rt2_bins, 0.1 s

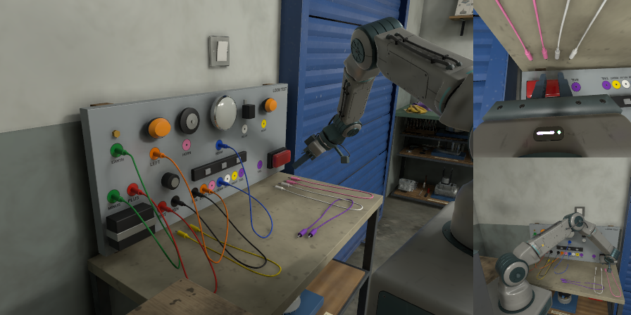R 689 -334 85, 67 20 -71, -27 96 1, 23. Base. Camera 8 620 453, 69 -67 -29, -69 -72 0

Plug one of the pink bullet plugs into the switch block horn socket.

0 128 127 128 128 128 128 202 128 128 128
